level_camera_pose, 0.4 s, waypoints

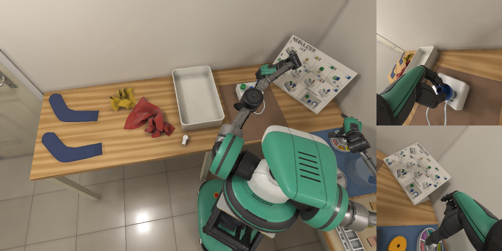R 803 962 525, 23 90 38, 29 -44 85, 72, tips 15 -12 123, 15 106 124, 6 44 74, -10 40 66, -21 39 59. L 458 982 853, -3 100 -4, 89 1 -45, 14, tips 17 -31 124, 23 -59 125, 7 -60 125, -10 -43 56, -22 -42 51. Base. Camera 1997, 1 88 48, 100 -1 0
R701741381523590538529456585072t500500500i500500500m500500500r500500500l500500500 L614746463497600496589501455014t500500500i500500500m500500500r500500500l500500500 B500500500

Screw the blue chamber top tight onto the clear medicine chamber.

Rr500500499 L614746463497600496589501455000t500485495i499507498m500508496r500501500
